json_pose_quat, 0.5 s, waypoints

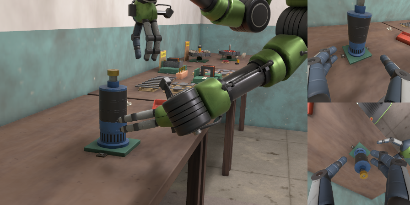R 450 93 256, -2 4 -100, -70 71 5, 56, tips 0 -37 146, 12 36 147, -12 36 147. L 406 228 104, 80 -50 -34, -53 -85 0, 105, tips 0 62 146, 12 -60 147, -12 -60 147. Base. Camera 136 1079 357, 27 -94 -23, -96 -28 2
{"right": {"position": [0.450, 0.093, 0.256], "rotation": [0.004, 0.382, -0.924, -0.023], "gripper": 0.056, "thumb": [0.000, -0.037, 0.146], "index": [0.012, 0.036, 0.147], "middle": [-0.012, 0.036, 0.147]}, "left": {"position": [0.406, 0.228, 0.104], "rotation": [0.159, 0.788, -0.224, 0.551], "gripper": 0.105, "thumb": [0.000, 0.062, 0.146], "index": [0.012, -0.060, 0.147], "middle": [-0.012, -0.060, 0.147]}, "base": [0.000, 0.000, 0.000]}

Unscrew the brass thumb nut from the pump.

{"right": {"position": [0.445, 0.096, 0.259], "rotation": [0.010, 0.398, -0.917, -0.020]}, "left": {"position": [0.405, 0.227, 0.105], "thumb": [0.000, 0.061, 0.146]}}
